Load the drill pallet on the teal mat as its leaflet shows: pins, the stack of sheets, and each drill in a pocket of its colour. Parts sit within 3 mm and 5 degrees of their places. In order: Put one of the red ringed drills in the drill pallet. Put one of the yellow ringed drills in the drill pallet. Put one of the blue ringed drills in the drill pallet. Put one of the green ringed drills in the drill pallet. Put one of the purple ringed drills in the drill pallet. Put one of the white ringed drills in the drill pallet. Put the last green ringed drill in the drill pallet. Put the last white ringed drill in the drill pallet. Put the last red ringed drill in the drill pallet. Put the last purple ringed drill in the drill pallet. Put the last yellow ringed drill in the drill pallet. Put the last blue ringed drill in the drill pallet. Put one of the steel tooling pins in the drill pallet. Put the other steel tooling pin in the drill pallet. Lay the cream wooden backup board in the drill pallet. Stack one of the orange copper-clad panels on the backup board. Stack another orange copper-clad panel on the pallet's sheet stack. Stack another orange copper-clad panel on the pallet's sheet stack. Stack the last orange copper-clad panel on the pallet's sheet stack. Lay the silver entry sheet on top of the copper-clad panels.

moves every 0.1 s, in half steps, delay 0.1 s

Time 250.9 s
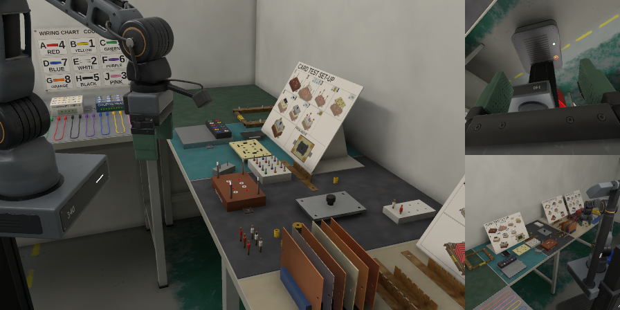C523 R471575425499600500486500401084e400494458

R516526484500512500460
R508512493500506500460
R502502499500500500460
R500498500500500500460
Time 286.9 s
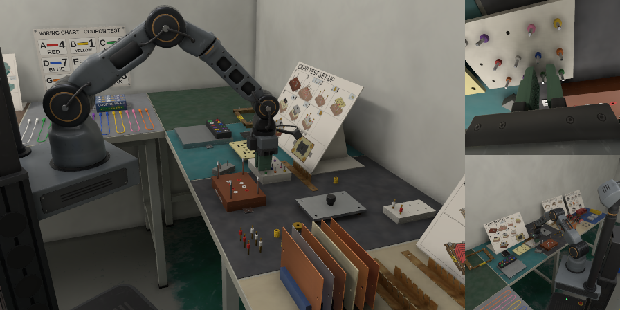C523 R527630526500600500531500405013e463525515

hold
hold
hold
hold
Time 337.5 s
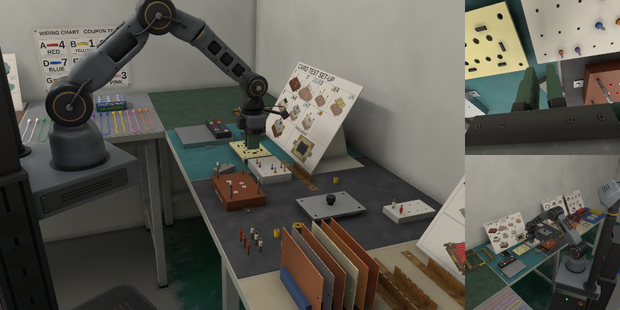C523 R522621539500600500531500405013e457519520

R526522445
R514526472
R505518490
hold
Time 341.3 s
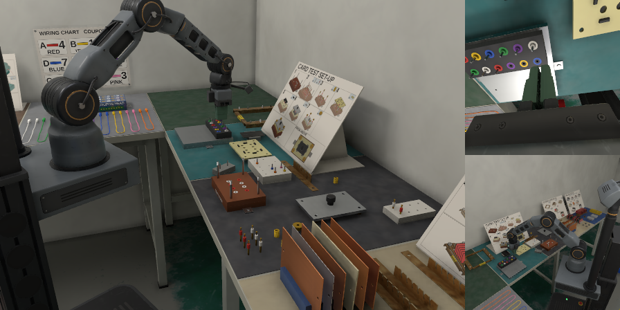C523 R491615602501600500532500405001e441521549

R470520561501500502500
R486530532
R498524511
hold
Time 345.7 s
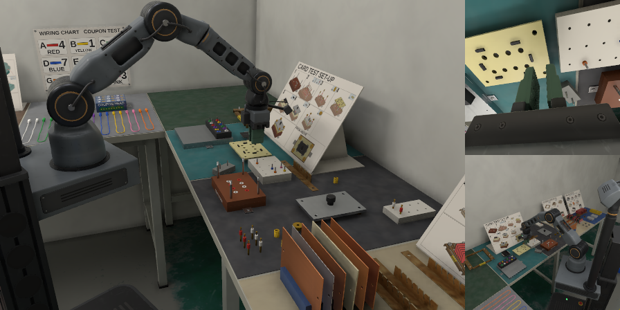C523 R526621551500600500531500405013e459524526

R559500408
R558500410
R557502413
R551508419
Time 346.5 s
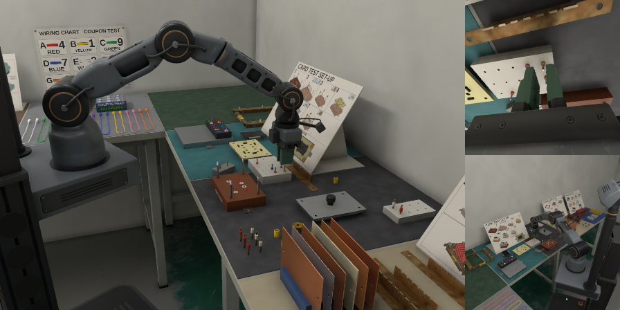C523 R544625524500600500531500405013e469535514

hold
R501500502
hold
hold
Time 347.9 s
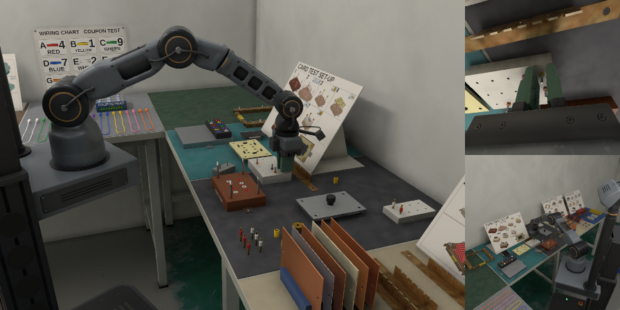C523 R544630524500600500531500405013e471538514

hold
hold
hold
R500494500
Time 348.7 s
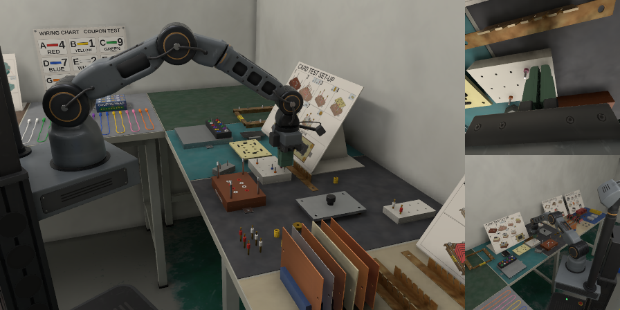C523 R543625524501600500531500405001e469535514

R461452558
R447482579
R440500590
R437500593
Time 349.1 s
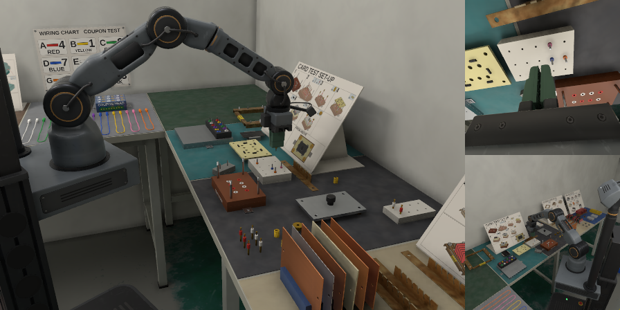C523 R536615535501600500531499405001e463525518

R437500593
R439500593
R439500593
R438500591
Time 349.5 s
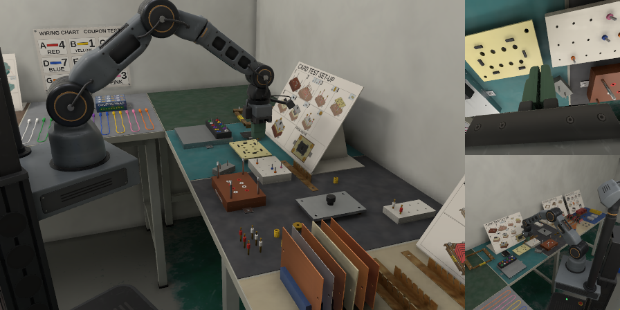C523 R521615557501600499531499405001e454520529

R438500591501498502500
R440500590
R439500593
R438500591
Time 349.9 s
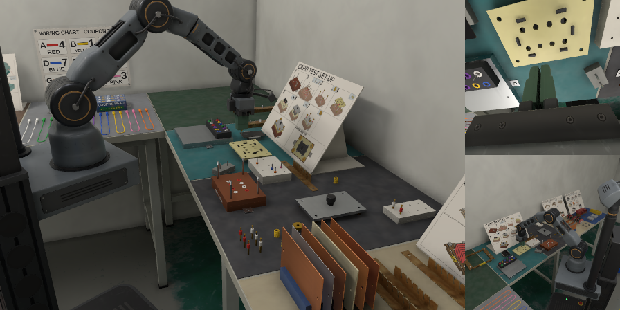C523 R509615576500600500532499405001e449519538

R438500591
R440500590
R440502590
R445508580
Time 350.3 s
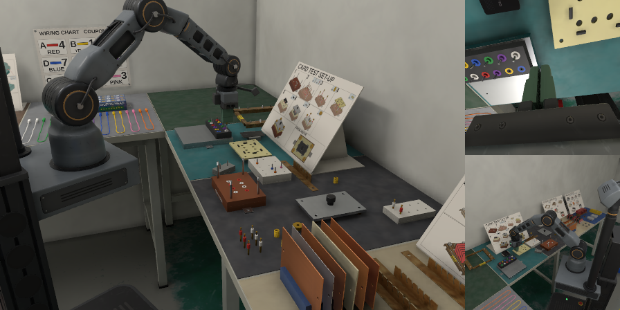C523 R497615593500600500532500405001e444520544

R462520555
R482530527
R495524510
hold
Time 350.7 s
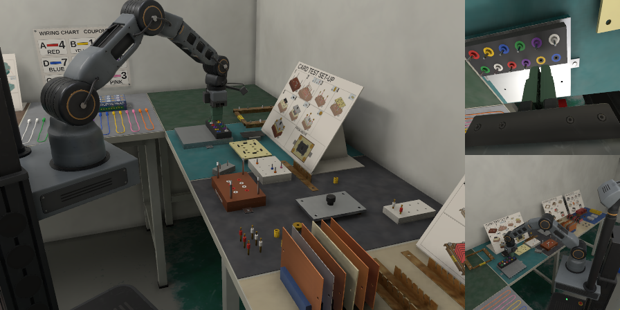C523 R489620605500600500532500405001e442524552

hold
hold
R502502499
R500506500
R500510500
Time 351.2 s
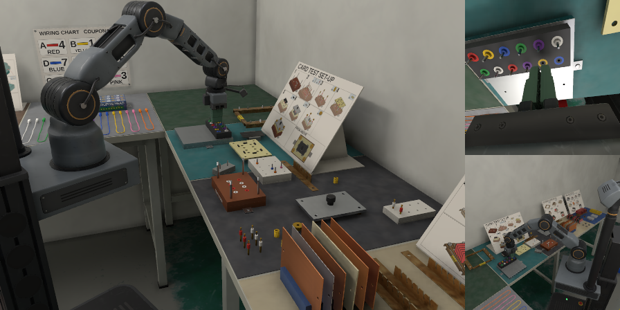C523 R489620605500600500532500405001e442524552

R499512498
R500512500
R500512500
R500512500
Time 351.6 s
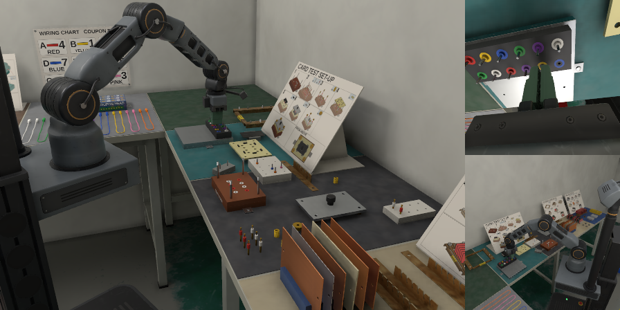C523 R489623605500600500532500405001e442525552

R500512500
R500512500
R500512500
R500512500
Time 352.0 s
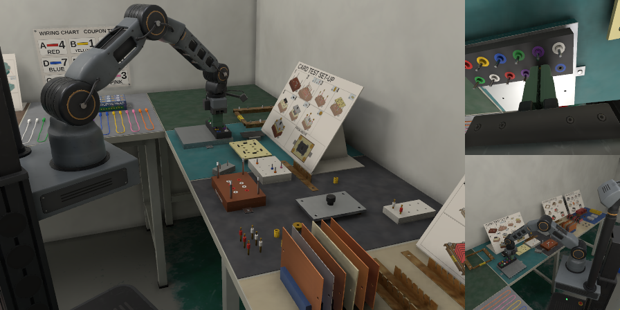C523 R489625605500600500532500405001e443526553

hold
R500502500
hold
hold
R500502500500500500512
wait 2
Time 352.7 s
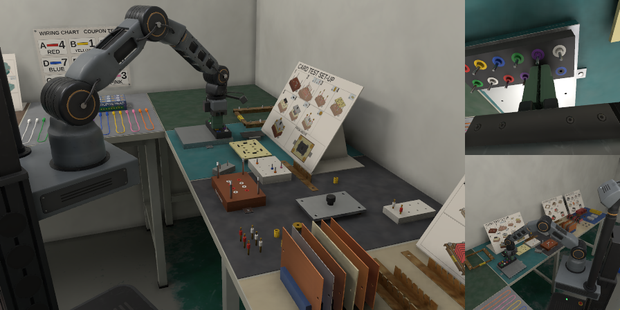C523 R489626605500600500532500405001e443527553

hold
hold
hold
R502488495
R506466487
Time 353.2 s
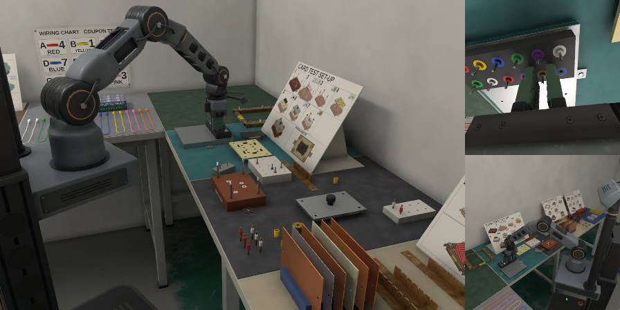C523 R489627605500600500532500405013e443527553

R521462463
R540478431
R555494407
R559500400
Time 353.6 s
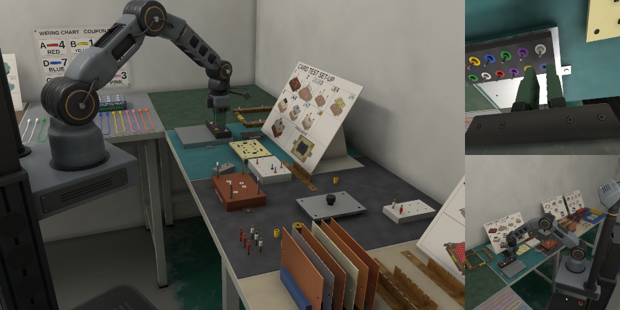C523 R493621598500600500532500405013e444523548

R559500402
R559500402
R559500400
R559500400
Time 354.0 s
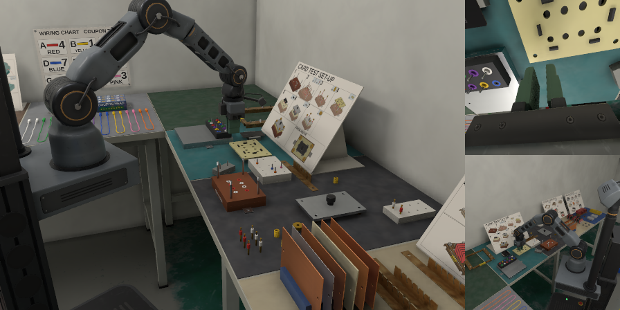C523 R506621577500600500532500405013e450520538

R559500400
R559500400499502498500
R559500400
R559500400
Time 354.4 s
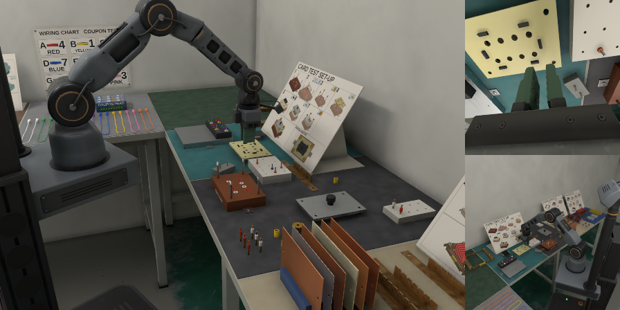C523 R518621556500600500531500405013e455520528

R559502402
R558504402
R548512418
R531524447
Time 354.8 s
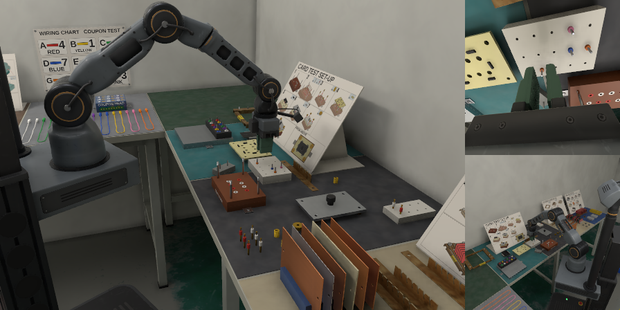C523 R532621533500600500531500405013e463525517

R516526473
R506516492
hold
hold
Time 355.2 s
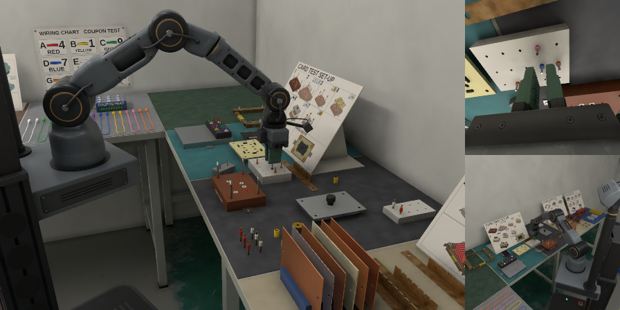C523 R535625527500600500531500405013e465528515

hold
hold
R500510500
R500520500
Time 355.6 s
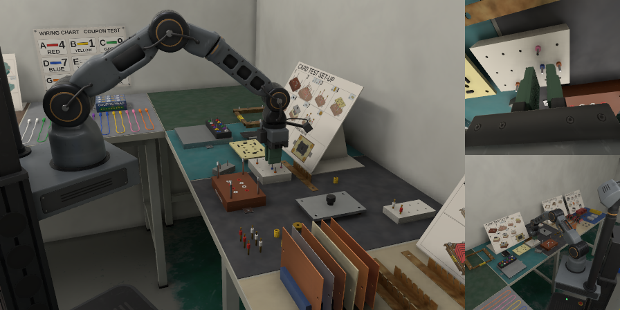C523 R535626528501600500531500405013e465528515

R498524501
R499520503
hold
R500504500
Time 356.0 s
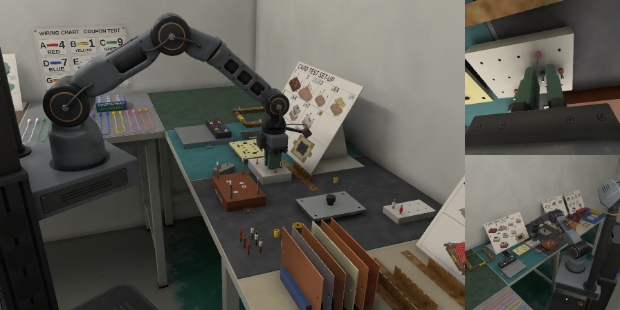C523 R534630528500600500531500405013e466530516

hold
R500500500500500500486
hold
R500500500
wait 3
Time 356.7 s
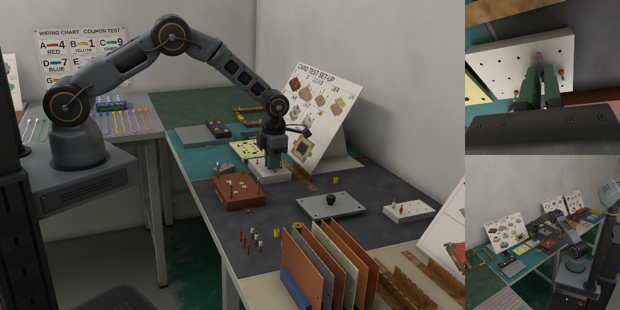C523 R534630528500600500531500405005e466530516

R500486500
R500462500
R494438508
R486426522
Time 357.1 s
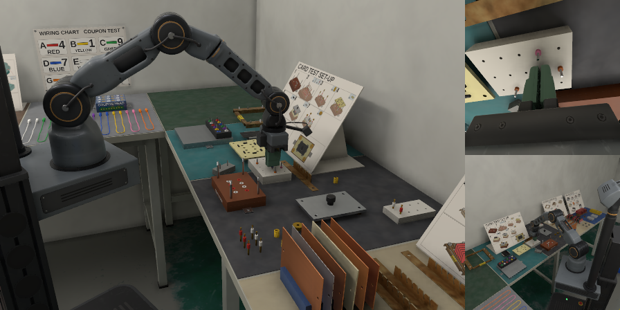C523 R535627528500600500531500405001e465529516

R473438545
R458468569
R447494588
R445502593
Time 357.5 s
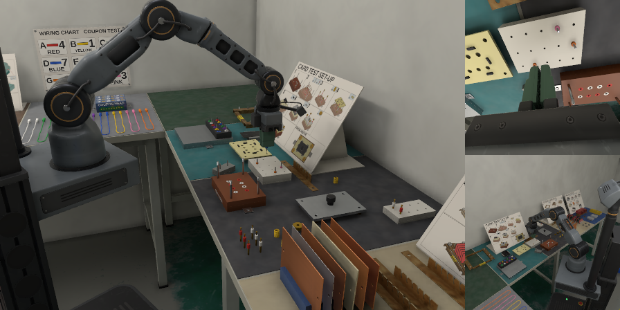C523 R528615539501600500531499405001e457520521

R444500591
R445500593
R443500593501498502500
R443500593
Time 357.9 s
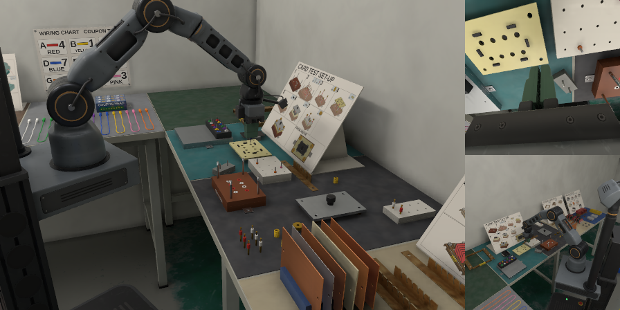C523 R518615556501600500531499405001e453518528

R444500591
R444500591
R445500593
R445500593
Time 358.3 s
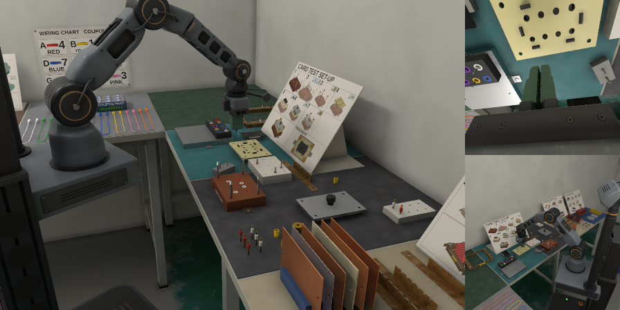C523 R504615577500600500532500405001e446517538

R446502590
R447504586
R458514569
R476528540
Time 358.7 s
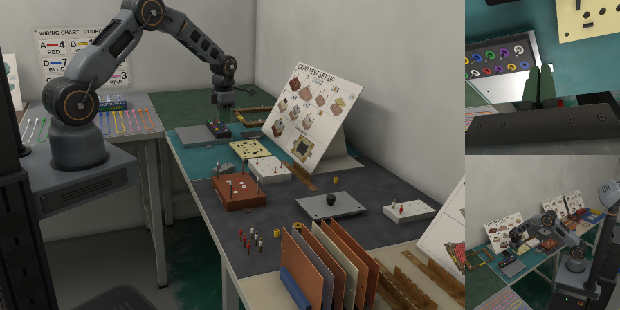C523 R495616594500600500532500405001e443519545

R491528516
R498516505
hold
hold
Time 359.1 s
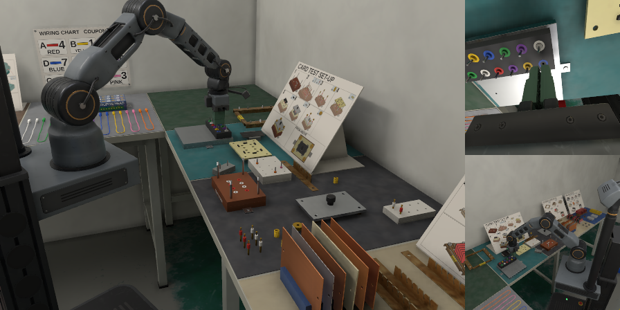C523 R491620600500600500532500405001e443522549

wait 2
R499500498
R501504497
R501508497
R500512500
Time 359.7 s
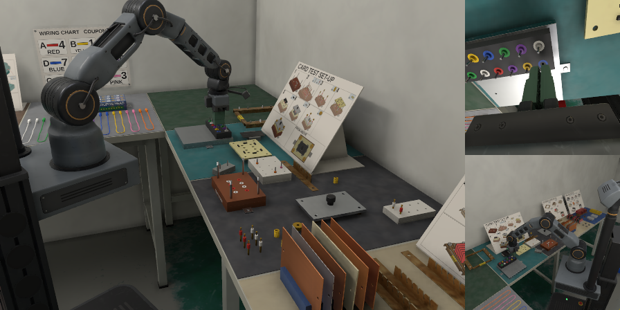C523 R491620599500600500532500405001e443522549

R500512500
R500512500
R500512500
R500512500
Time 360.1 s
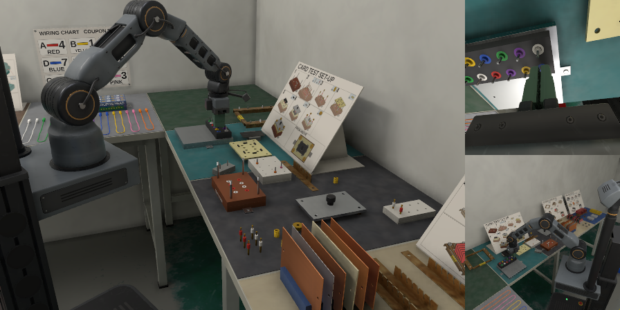C523 R491623599500600500532500405001e444524550

R500512500
R500512500
R500510500
R500506500
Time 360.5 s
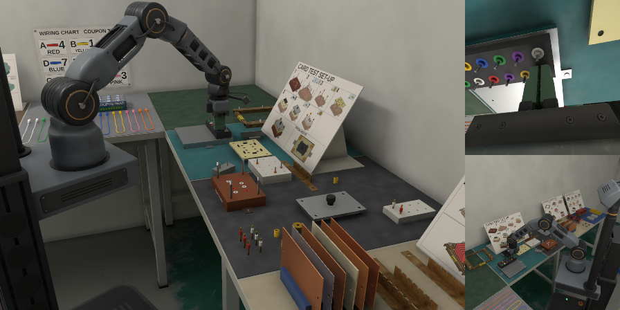C523 R491626599500600500532500405001e444525550

hold
hold
R500502500500498500512
hold
R500502500500500500500
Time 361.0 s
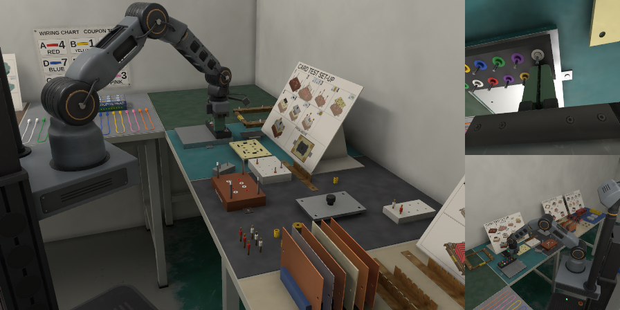C523 R491626599500600500532500405001e444525550

hold
hold
hold
R500492500
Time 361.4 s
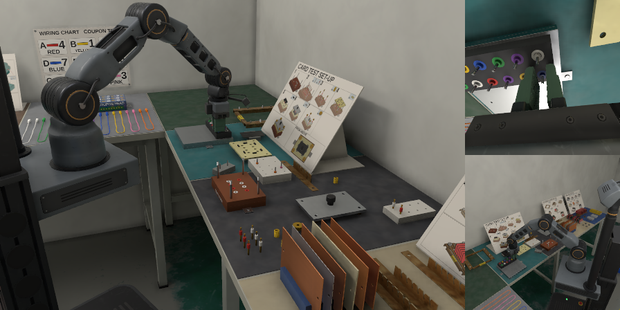C523 R491627599500600500532500405013e444525550

R500468500
R501440497
R500414487500496500500
R502410470498492501500
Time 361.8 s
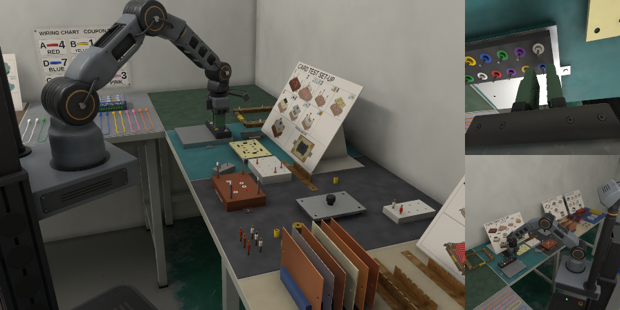C523 R491618599500600500532500405013e441519547

R505442435499482503500
R509480404497474503500
R511498384499470503500
R512500386499470503500
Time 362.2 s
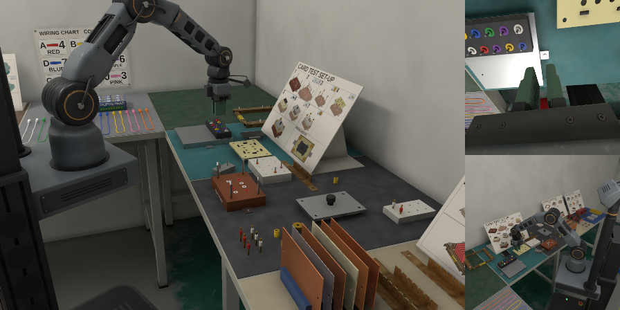C523 R493608584499600499545499411013e439510536

R511500384499470503500
R512500386501472502500
R510500387502476499500
R511502384501476497500
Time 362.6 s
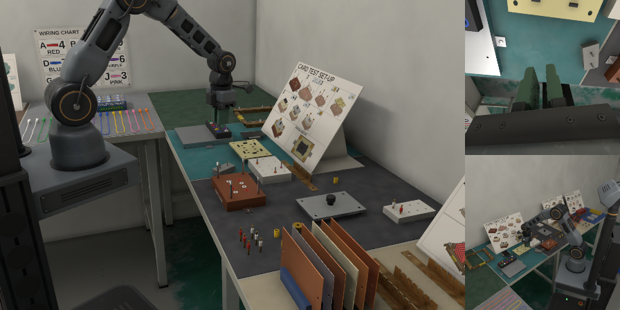C523 R495608563498600499561501421013e438506528

R512508388501476497500
R512520399501480497500
R508550432499488498500
R504574467497494499500
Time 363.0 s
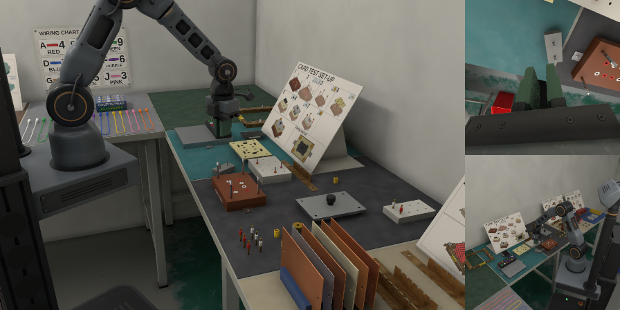C523 R497609540499600501573501432013e438503518

R502576489
R503554497
R500530500
hold
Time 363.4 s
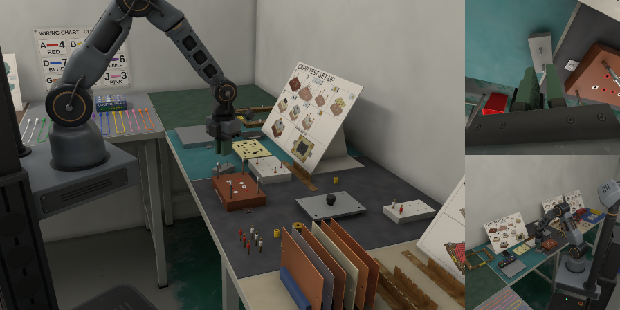C523 R497624535500600500575500434013e446509519

R500500500
hold
R500502500
R498512501
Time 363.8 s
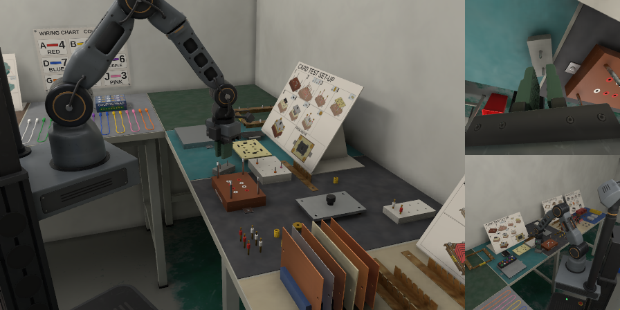C523 R497624535500600500575500434013e446509519

R497524499
R499530498
R500528500
R498526501
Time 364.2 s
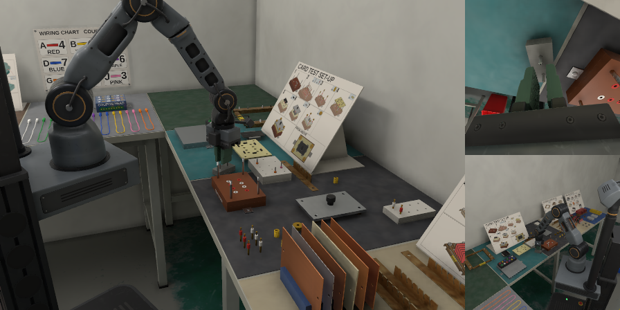C523 R497630535500600500575500434013e449511520

R498522501
R500514500
R500504500
hold
